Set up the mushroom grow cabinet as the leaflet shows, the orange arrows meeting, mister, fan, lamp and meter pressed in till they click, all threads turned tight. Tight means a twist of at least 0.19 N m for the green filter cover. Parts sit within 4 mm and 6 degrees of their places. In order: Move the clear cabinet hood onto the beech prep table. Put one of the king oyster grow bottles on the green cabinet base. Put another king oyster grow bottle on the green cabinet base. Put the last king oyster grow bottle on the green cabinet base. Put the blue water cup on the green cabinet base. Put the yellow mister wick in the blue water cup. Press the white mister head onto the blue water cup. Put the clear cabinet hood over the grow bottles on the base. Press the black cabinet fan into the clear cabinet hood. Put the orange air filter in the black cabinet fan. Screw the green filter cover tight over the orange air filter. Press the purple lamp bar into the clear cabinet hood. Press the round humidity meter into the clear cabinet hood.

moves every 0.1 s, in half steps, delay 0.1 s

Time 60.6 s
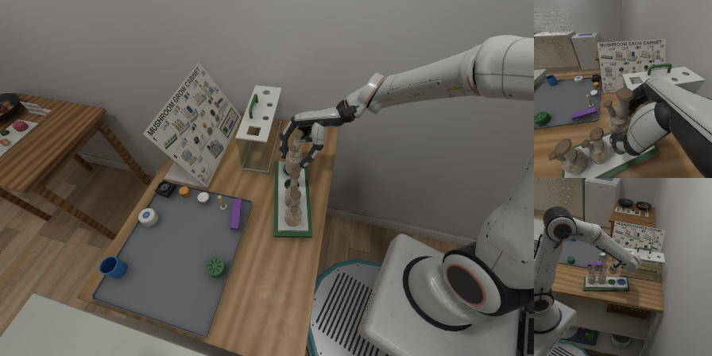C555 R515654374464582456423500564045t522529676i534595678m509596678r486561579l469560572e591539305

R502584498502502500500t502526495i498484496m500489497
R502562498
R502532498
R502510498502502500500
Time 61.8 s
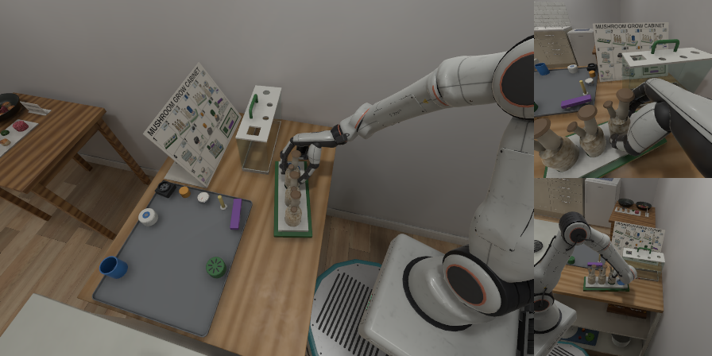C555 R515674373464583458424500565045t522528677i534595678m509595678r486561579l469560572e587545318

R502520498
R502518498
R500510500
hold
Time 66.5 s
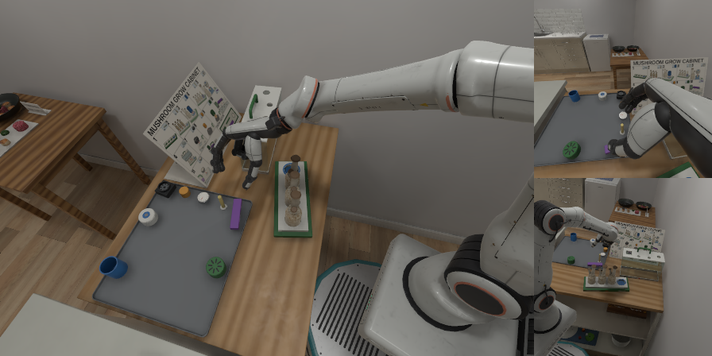C555 R467636346468583454420501559079t521516677i533617678m509617678r486557594l470556584e583537294

R405500446501498504500
R405500446
R405498446500498502500
R407498446
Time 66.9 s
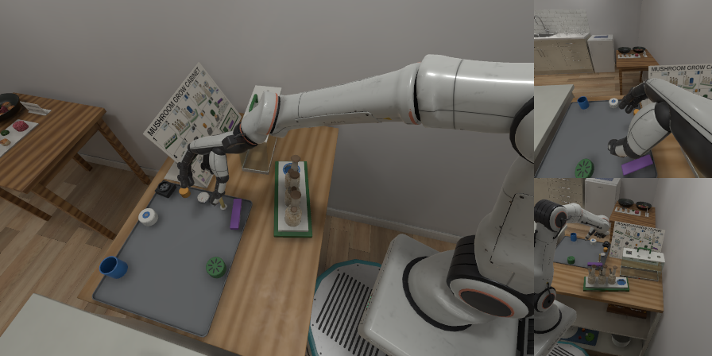C555 R444636332469583454418501557079t521516677i533617678m509617678r486557594l470556584e571541295

R407498446
R407498446501498504500
R407498448
R405500448500498502500
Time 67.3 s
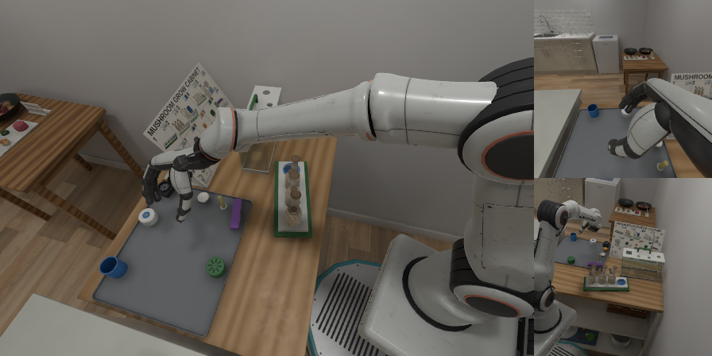C555 R426636322469583453417501556079t521516677i533617678m509617678r486557594l470556584e563544296

R405502446
R407506448499500504500
R407516450499498504500
R411530451
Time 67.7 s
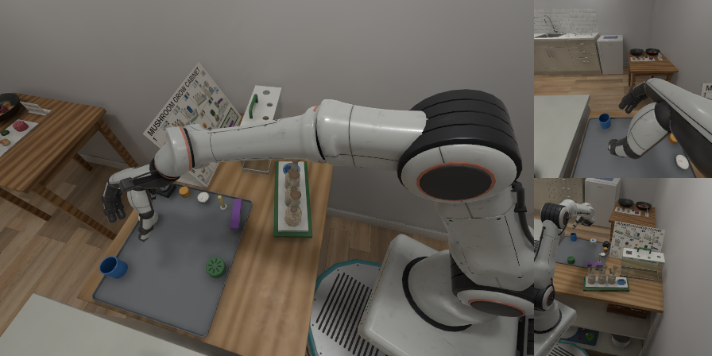C555 R405638310470582452416501554079t521516677i533617678m509617678r486557594l470556584e549552295

R420548456501500504500
R429566460501498504500
R445584470
R462594480
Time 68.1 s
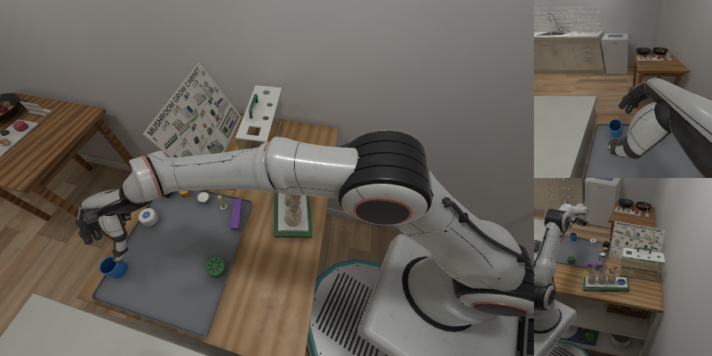C555 R388649301472583451414501552079t521516677i533617678m509617678r486557594l470556584e534566294

R480590489499500504500
R491574497
R498550502500500502500
R502522502
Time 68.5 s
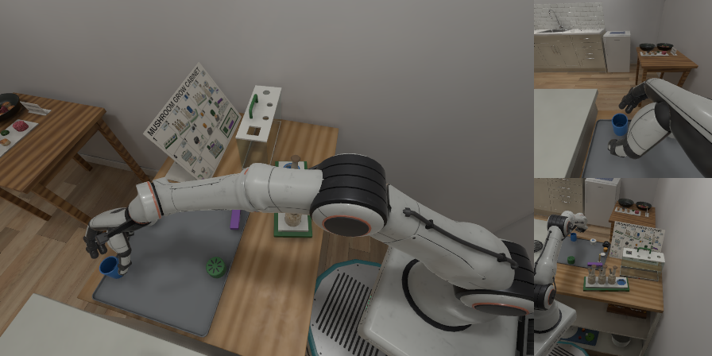C555 R383667298472582451414501551079t521516677i533617678m509617678r486557594l470556584e526577294

R504504501
hold
hold
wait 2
R505498503
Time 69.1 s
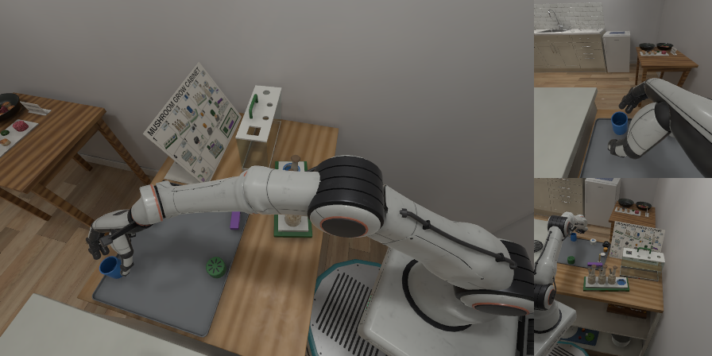C555 R383669298471582451414500551079t521516677i533617678m509617678r486557594l470556584e525578294

hold
hold
hold
R480496503t500504500i500498500m500497500
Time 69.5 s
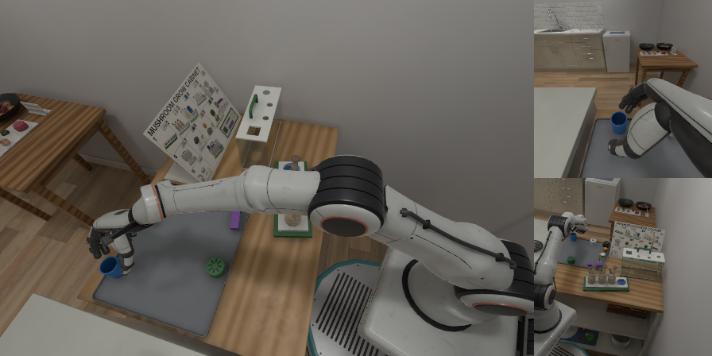C555 R384669299471582451414500551079t521516677i533617678m509617678r486557594l470556584e526578295

R458500506i500499500m500498500
R450522506t501512499i500495499m500494499r500501497l500500498
R458542504t500501500i500499500m500499500r499500500l500500501
R476556502t500508499i500495500m500495499r500500498l500500499
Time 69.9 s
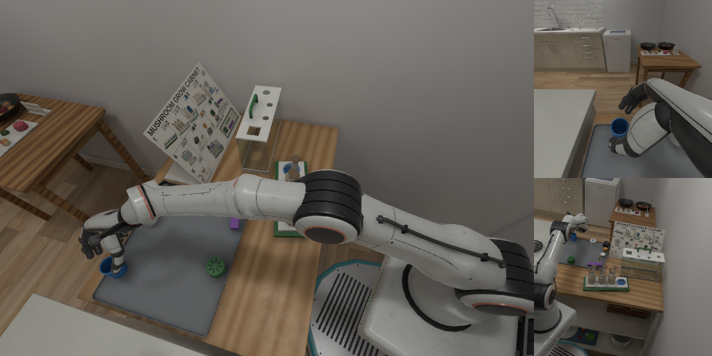C555 R375672299472583451414501551068t522524676i533614678m509613678r486557592l470556583e521587295

R492560501t500495500i501500500m500501500r500500502l500500501
R502550502
R504534501i500501500
R502518502500502502500
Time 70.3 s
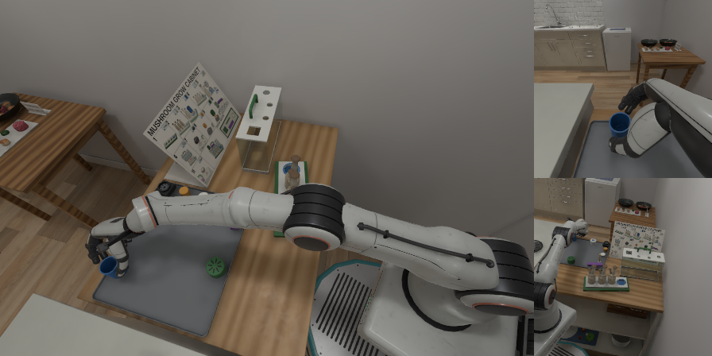C555 R373684299472582451414501551070t522521676i534613678m509613678r486557594l469556584e517598296

hold
hold
R504496501
Rt500504500i500497500m500497500
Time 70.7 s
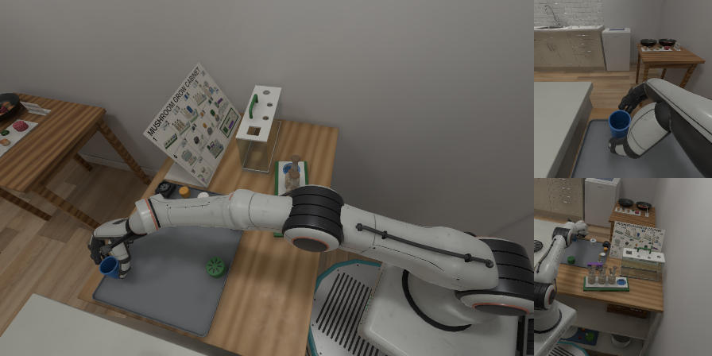C555 R373686300471582451414500551072t522520676i534613678m509613678r486557594l469556584e517599296

Rt500506500i500495500m500495500
Ri500495500
Rt500504500i500495500m500495500
Rt500503500i500495500m500495500
Rt500503500i500495500m500495500
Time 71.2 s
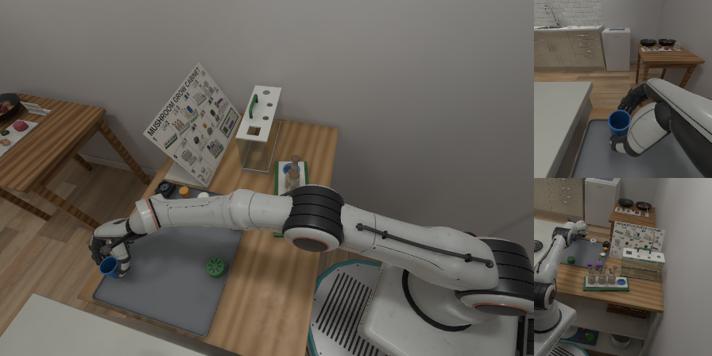C555 R373686300471582451414500551059t522526676i534606678m509607678r486557594l469556584e517599296

Rt500503500i500495500m500495500
Rt500504500i500495500m500495500
Ri500495500m500495500
Rt500499500i500495500m500495500
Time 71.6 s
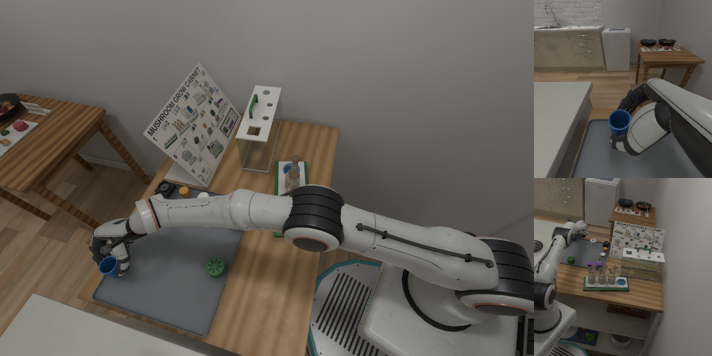C555 R372686300471582451414500551050t522529677i534600678m509601678r486557594l469556584e517599296

Rt500503500i500498500m500499500
Rt500511499i500496499m500497499r500500497l501500498
Rt501520496i499494498m499495497r500500496l501501496
Rt501520496i499492498m499493497r500500496
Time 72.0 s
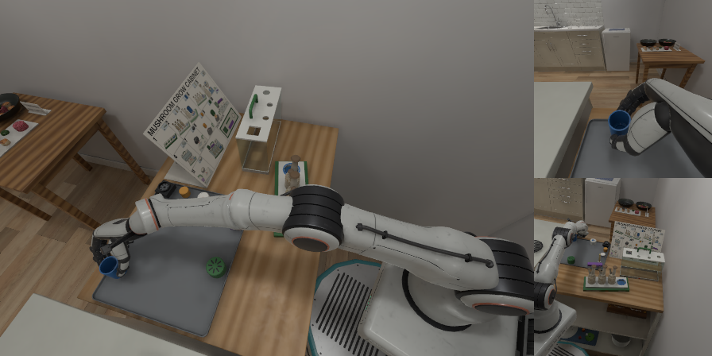C555 R372685300471582451414500551049t522529677i534598678m509599678r486557593l469556584e517599296

Rt501520496i499489498m499490497r500500496l501501496
Rr500500496l501501497
Rr500501496l501501497
Rr500501496l500501497
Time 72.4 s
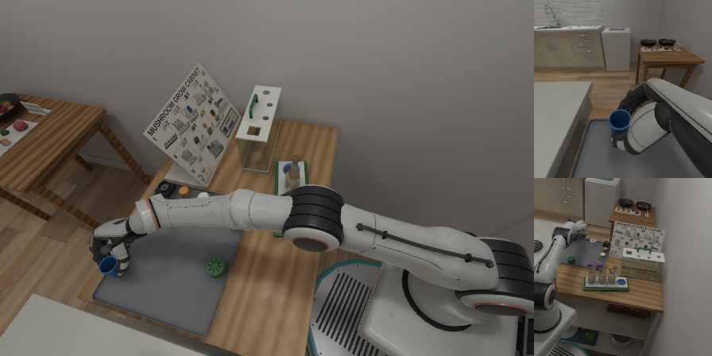C555 R372686300471582451414500551046t521531676i534599678m508599678r486557587l470557578e517599296

hold
Rt502519496r499501496l500501497
hold
R504496499r500501497l500501497
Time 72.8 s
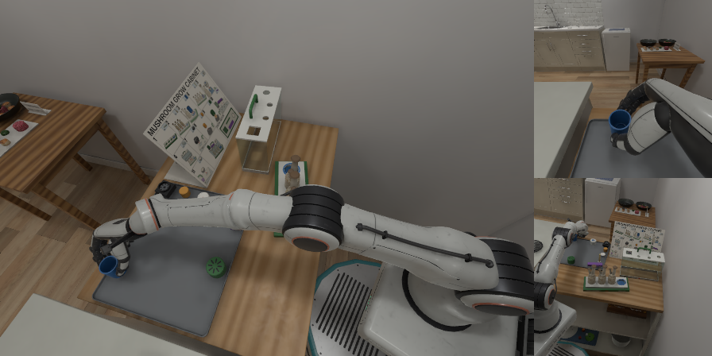C555 R372686300471582451414500551046t521531676i534598678m508599678r486558583l469559575e517599296

Rr500502497
hold
hold
R502466502
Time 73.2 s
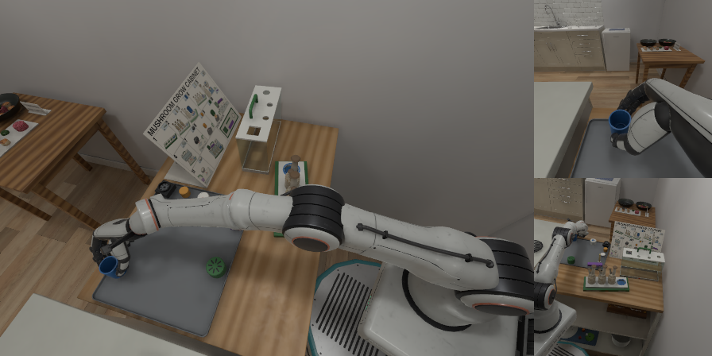C555 R373685299471582451414500551046t521531676i534598678m508599678r486560580l469559573e517599296

R504432501
R507402505500502500500
R513394506
R518390513
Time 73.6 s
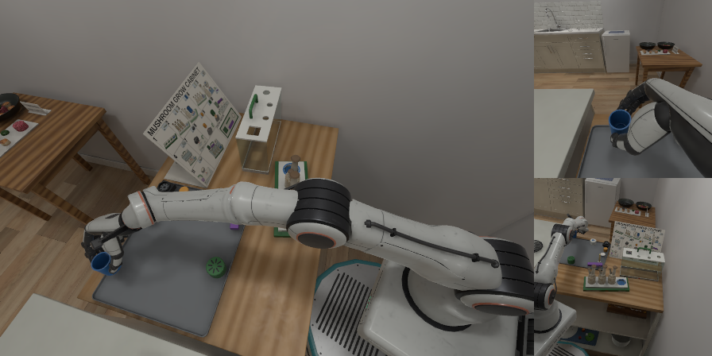C555 R373673300470582451415500552046t521531676i534598678m508599678r486560580l469559572e519592295

R525388518500502500500
R535396527
R544400536502502498500
R556412548
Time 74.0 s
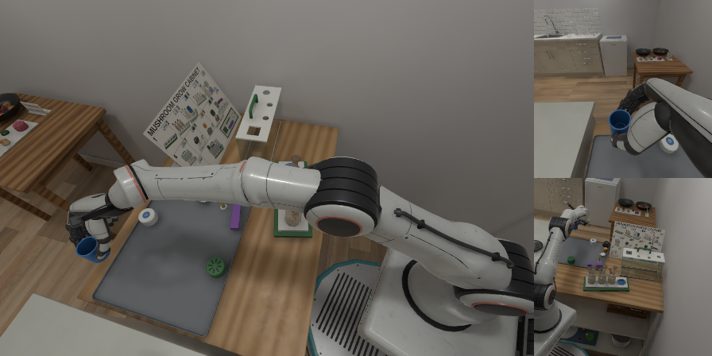C555 R377651304469582452416499554046t521531676i534598678m508599678r486560580l469559572e526578296

R565424555500500498500
R574444561500500498500
R579458569
R584472572500502498500
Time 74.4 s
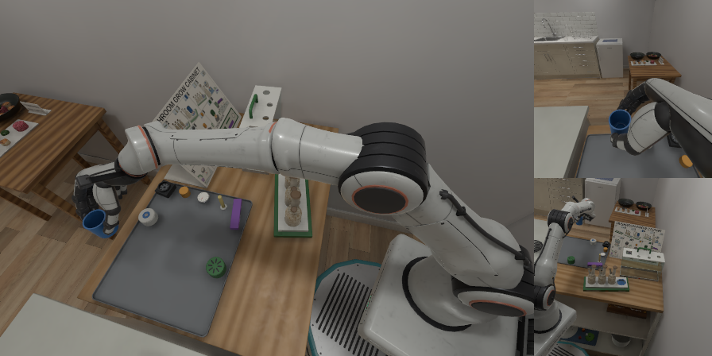C555 R392633317468582453417499555046t521531676i534598678m508599678r486560580l469559572e540561299

R586484574
R586492574
R589498575500500498500
R592500573500502498500
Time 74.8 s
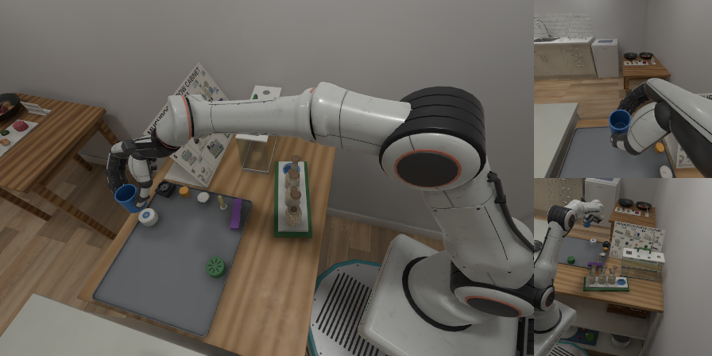C555 R410630333467582454418499557046t521531676i534598678m508599678r486560580l469559572e551553303

R592500569
R594500568500500498500t503519496i498489497m500490497r499501499
R595500564500500498500
R596500560500502498500
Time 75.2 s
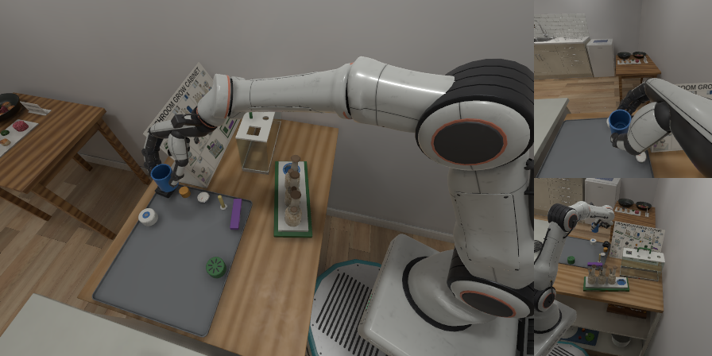C555 R426630346466582454419499558046t521531676i534598678m508599678r486560580l469559572e559549304

R598500560
R600500559
R602500557500500498500
R601500551500502498500
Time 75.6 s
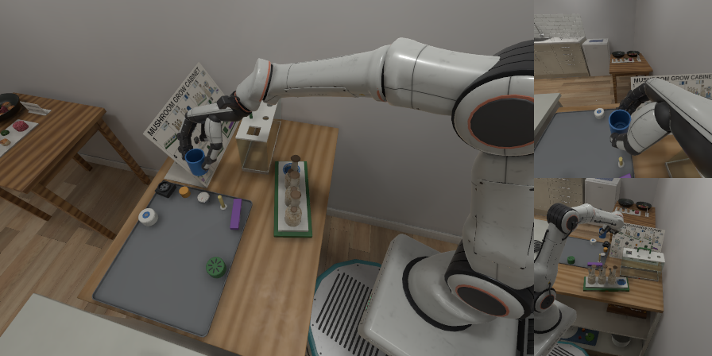C555 R450630361465582455420499560046t522531676i534598678m509599678r485561579l469559572e571544306

R603500549
R604500546499502496500
R606500544
R606500542498500498500
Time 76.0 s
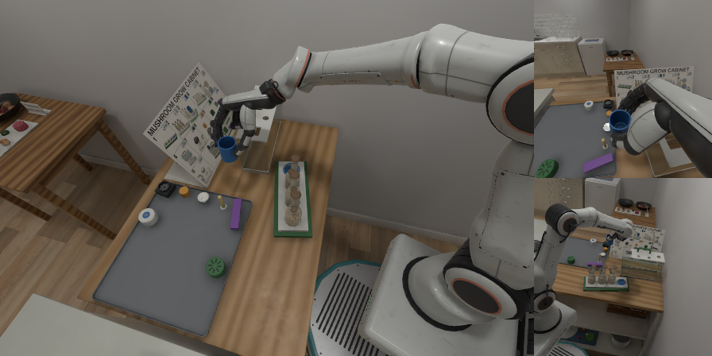C555 R468630371465583456421499561046t522531676i534598678m509599678r485561579l469559572e578542306

R606500542498500498500
R605502540500500498500
R605504540500502498500
R603514539
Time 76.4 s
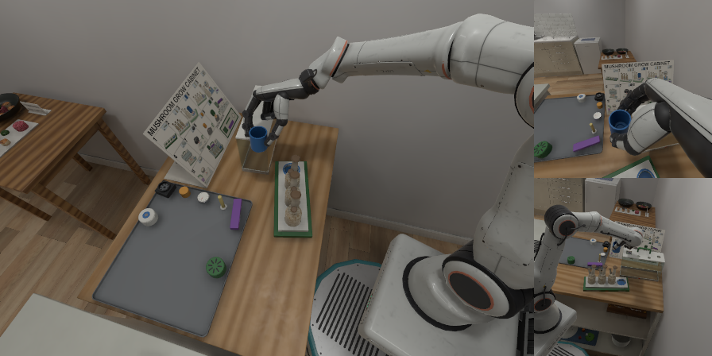C555 R491630380464583456422499562046t522531676i534598678m509599678r485561579l469559572e585540306

R599530537500500498500
R584558531500500498500t501519496m500491498
R565582524
R539600514500502498500
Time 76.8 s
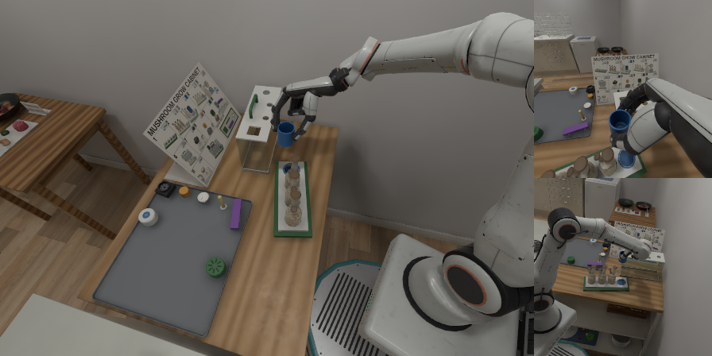C555 R511637388464583457423499564046t522531676i534598678m509599678r485561579l469559572e590541310

R521608507
R508608499500502498500
R504604497
R502586498502502500500
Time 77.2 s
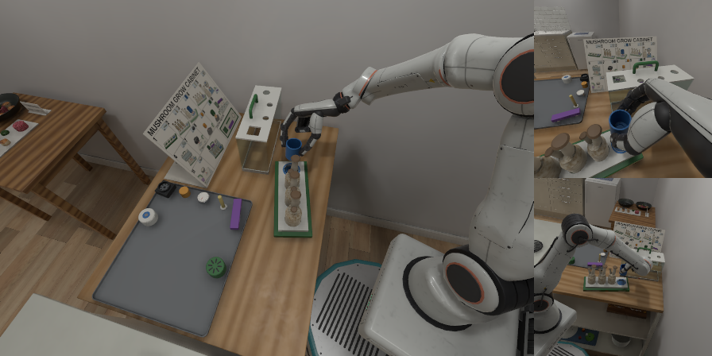C555 R517660391464583457424500564046t522530676i534598678m509599678r485561579l469559572e589547321

R502568498
R499536496502502500500
hold
hold
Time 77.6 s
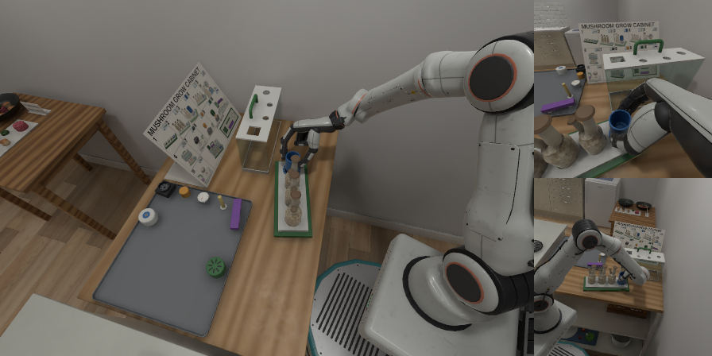C555 R517675390464583457424500565046t522530676i534598678m509599678r485561579l469559572e587552328

hold
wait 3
R500498498
hold
hold
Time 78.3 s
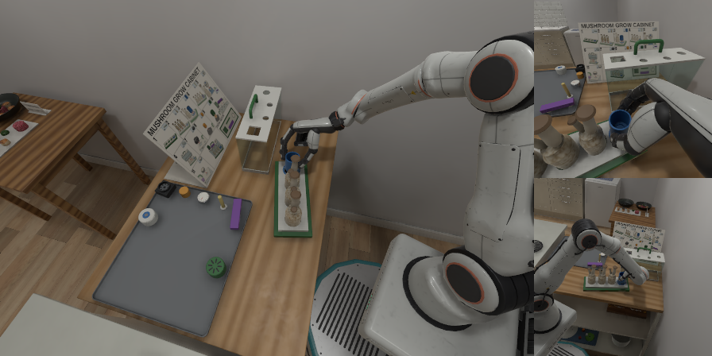C555 R516674390464583458424500565046t522530676i534598678m509599678r485561579l469559572e587552328

hold
R500508498
R500518498
R500522498
R500520498
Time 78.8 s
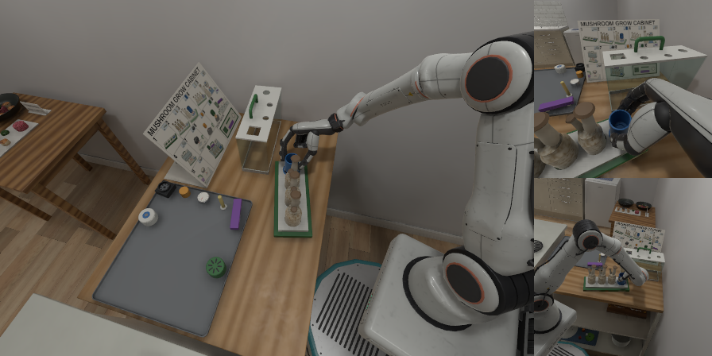C555 R516677390464583457424500565046t522530676i534598678m509599678r485561579l469559572e586552329

R500520498
R502518498
R502510498
hold
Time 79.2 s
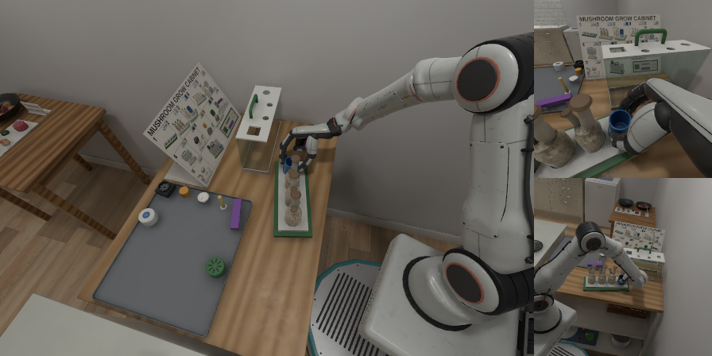C555 R516681390464583457424500565046t522530676i534598678m509599678r485561579l469559572e586555332

hold
Rt500515498i499492499m500493498
Rt500505499i500497499m500498499
Rt500499500i500501500m500501500
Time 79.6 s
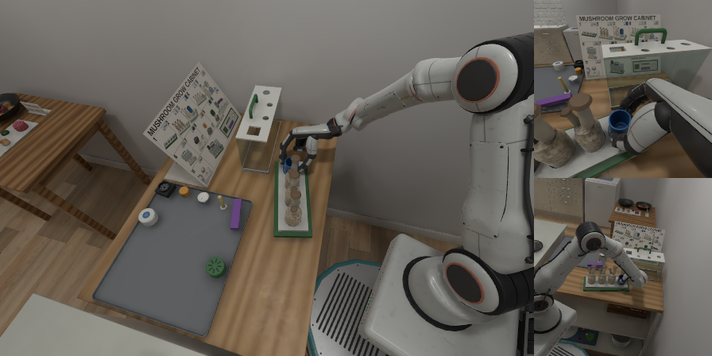C555 R516681390464583458424500565047t522530677i534598678m509599678r485561579l469559572e586555332

Rt500499500
Rt500499500i500502500m500502500
Rt500498500i500502500m500503500
Rt500495500i500507500m500508500r500499502l500499502
Rt500491500i500510500m500510500l500500504
Rt500494500i500509500r500497509l500499505
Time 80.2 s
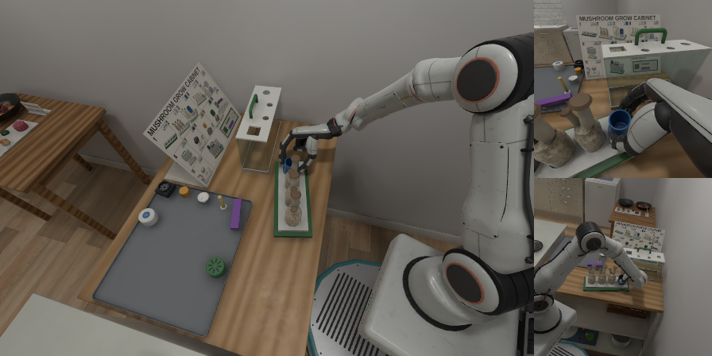C555 R516682390464583458424500565058t522525677i534604678m509606678r485560580l468559573e586555332

Rt500498500r500498506l501497508
hold
Rr500500503l501499503
Rl501500502
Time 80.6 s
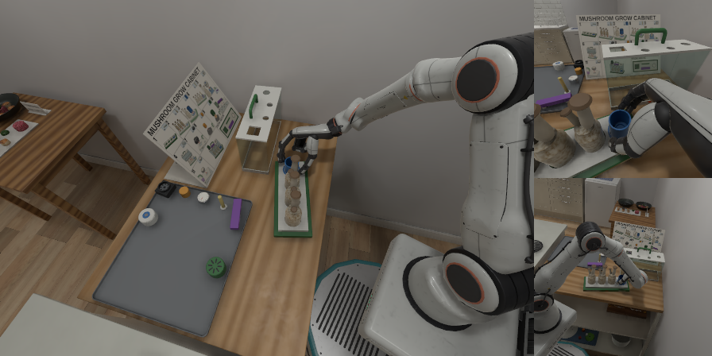C555 R516682390464583458424500565068t522521677i534611678m509611678r486558588l469556582e586555332

Rr500500503l501500502
Rr500500503
Rr500500503l501500502
Rr500500503l501499501
R502494498t500503500i500497500m500497500
R502472498t500509500i500491500m500491500
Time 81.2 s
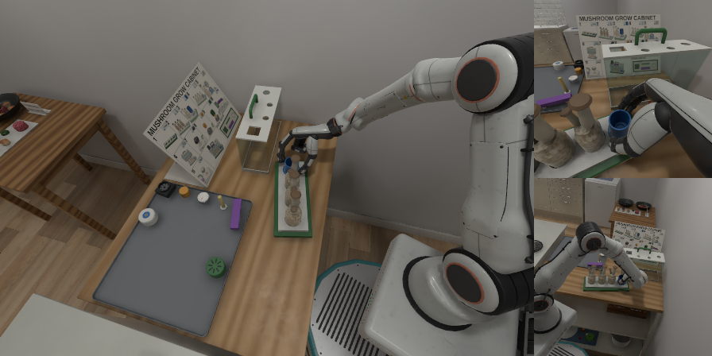C555 R516681390464583458424500565067t521522677i534611678m509611678r486557593l470555585e586555332

R500444498502498498500t500512500i500488500m500488500
R500414498505490495500t500511500i500489500m500489500
R497398496509484495500t500503499i500498499m500498499
R495392493511480494500t500510498i499495499m500495498r500500497l500501497
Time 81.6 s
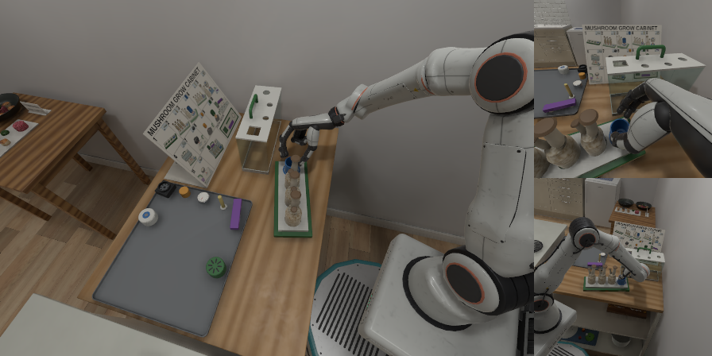C555 R516668390467585459422500562044t522533677i534598678m509599678r486557593l470555585e587550326

R490392487513478494500t501517496i499492498m500492497r500500496l501500496
R478396473513476494500t500501501i500498501m500498501r500500501l500500501
R465412455513476494500t500500501i500500501m500499501r500500501l500500501
R450436437514476496500t499491502i501504501m500504502r500500503l500500502
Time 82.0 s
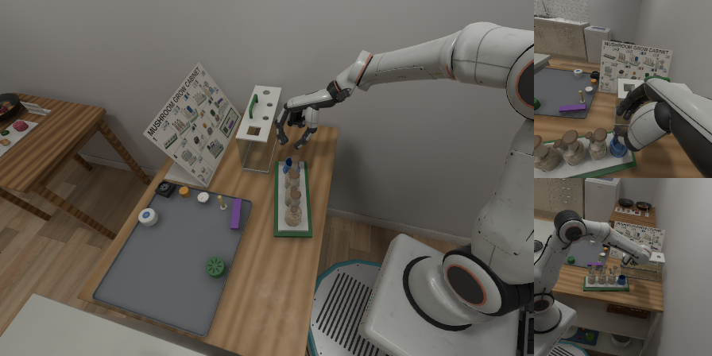C555 R512644385478591464412497547034t522540676i533595678m509595677r486557592l470555584e588541310

R437458423514476496500l501500501
R430480416514478496500
R427492418514478498500
R418498426514478500500
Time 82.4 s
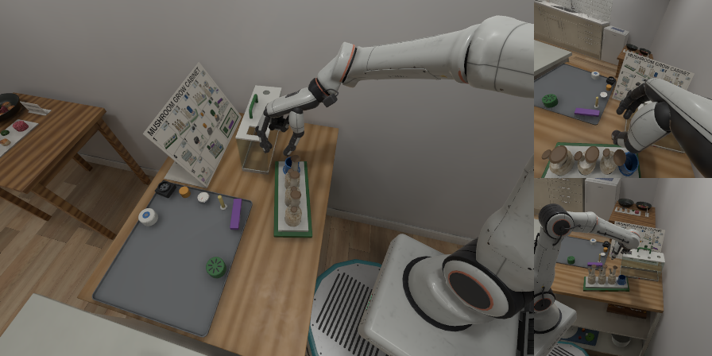C555 R498639369487595472405496531039t521536676i534597678m509597678r486557594l470555585e587538300

R411498437514478500500
R407498452514480500500
R403500462514480502500
R398504471515478504500
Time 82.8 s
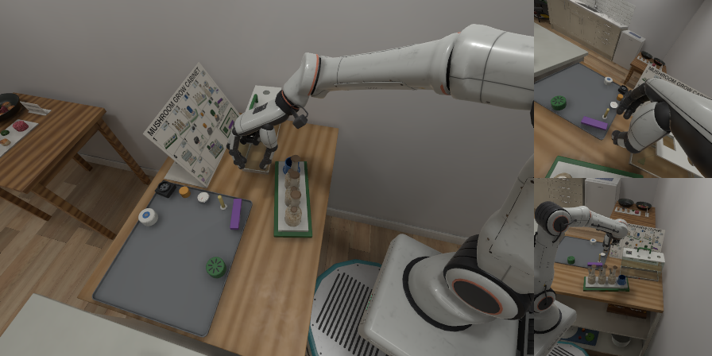C555 R480639359492598480401495517039t521536676i534597678m509597678r486557594l470555585e582538299

R398510479515478504500
R408532484515480506500
R421556486513480508500
R442578489513480508500
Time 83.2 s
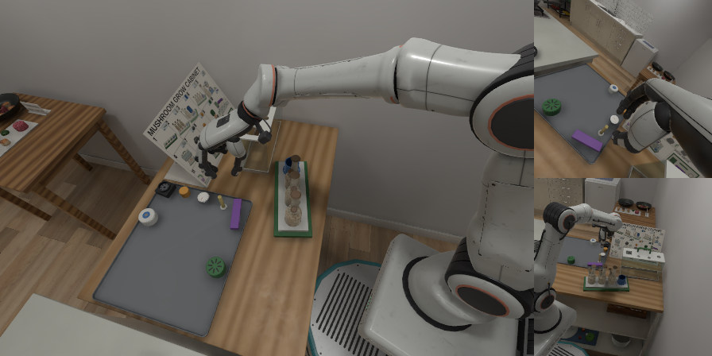C555 R457646354493599490400493497039t521536676i534597678m509597678r486557594l470555585e567545305

R467586495513484506500
R488578498511486506500
R496562499509490507500
R500534500
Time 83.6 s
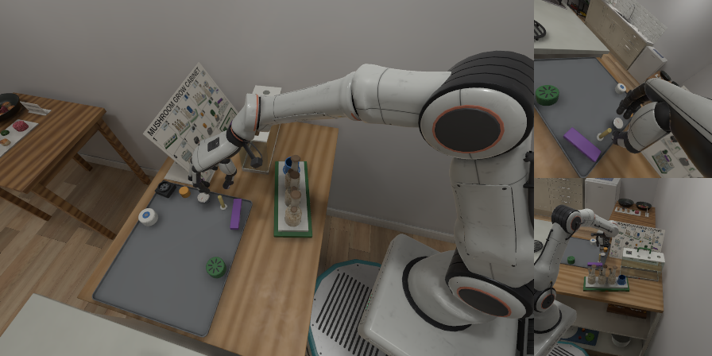C555 R452661353492600497401491485039t521536676i534597678m509597678r486557594l470555585e561550308

hold
R504498501500500502500
hold
hold
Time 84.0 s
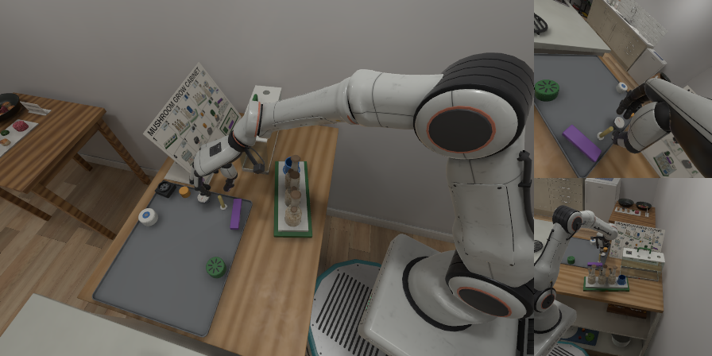C555 R452664354490599498402490484039t521536676i534597678m509597678r486557594l470555585e560550309

R502500500
hold
hold
R502500500
hold
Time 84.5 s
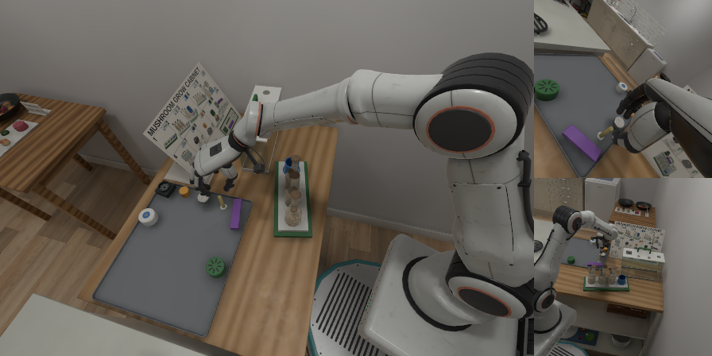C555 R452664354490599498402490485039t521536676i534597678m509597678r486557594l470555585e560551309

hold
hold
R504516499t500504500i500496500m500495500
R504534499
R502546500500498500500t500504500i500496500
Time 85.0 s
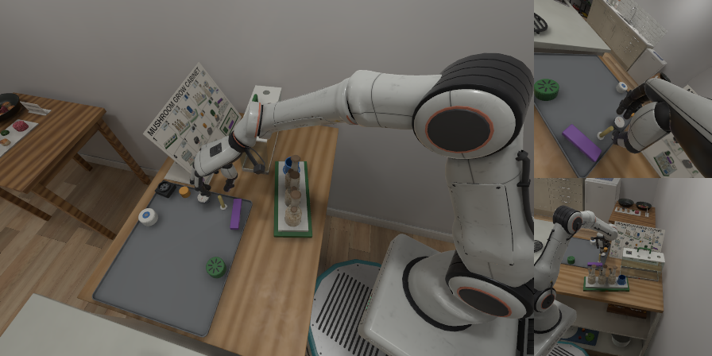C555 R452667354490599498402490485035t521538676i534595678m509595678r486557594l470555585e558552310

R502544500i499499500
R502538500t501508498i499497499m500497498r500500497l500501497
R502528500t500499500i499500500m500499500r500500501l500501500
R504514499t500505499i500497499m500497499r500500499l500500499
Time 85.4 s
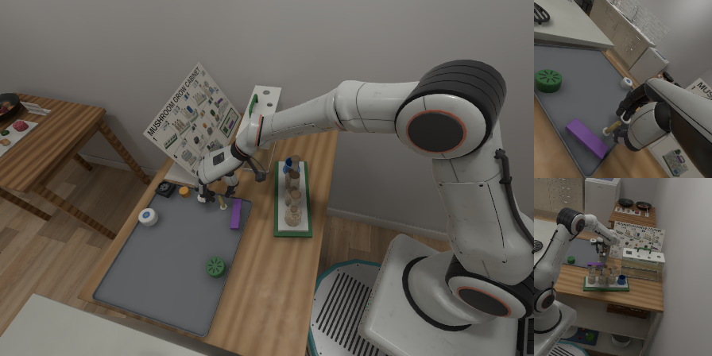C555 R452675354490600498402490484029t521542676i533592678m509592678r486557593l470555584e556555313

Rt500508498i500495499m500495499r500501496l500501497
Rt501513497i500493499m500493498r500500496l501501496
Rt500496501i500503501m500502501r500500502l501500502
Rt499490503i501505502m500506502r500500503l500500502
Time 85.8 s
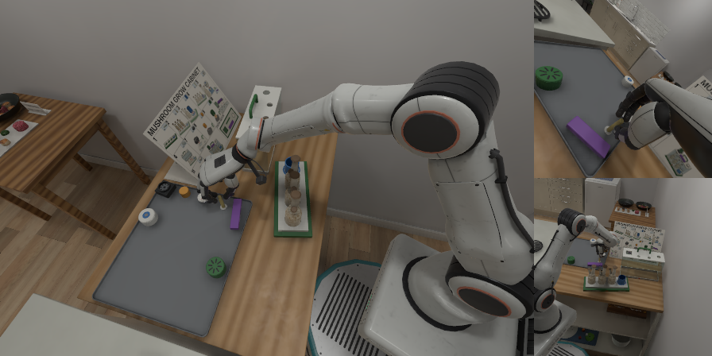C555 R453677354490599498402490484012t522552673i533586677m509585676r486557589l470557580e555555313

Rm500506502r500500503l500500503
Rt500496501i500501500r500500501l500499502
R500496498l500499501
Rr500500501
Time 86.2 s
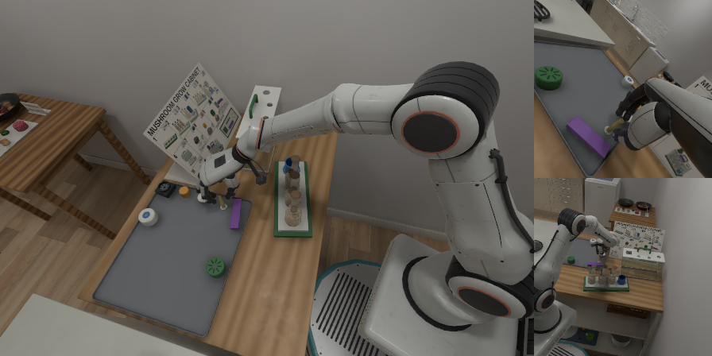C555 R453677354490599498402490484028t521542677i534592678m509591678r486557593l470556584e555555313

hold
Rl501500500
hold
Rt500504500i500496500m500495500
hold
Rt500504500i500496500m500495500
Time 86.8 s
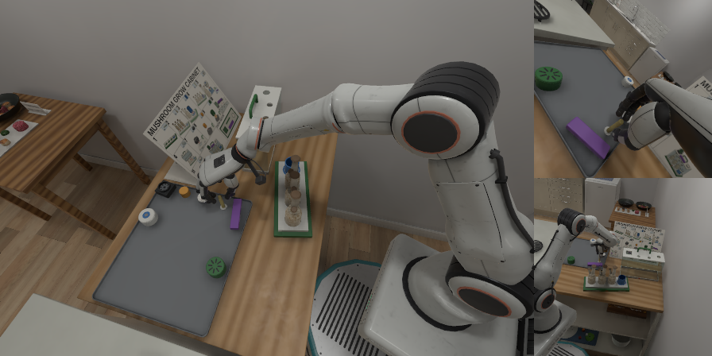C555 R452677354490599498402490484022t522544676i533589678m509588678r486557594l470555584e555555313

Rt500504500i500496500m500495500
Ri500496500m500495500
Rt500504500i500496500m500495500
Rt500504500i500496500m500495500
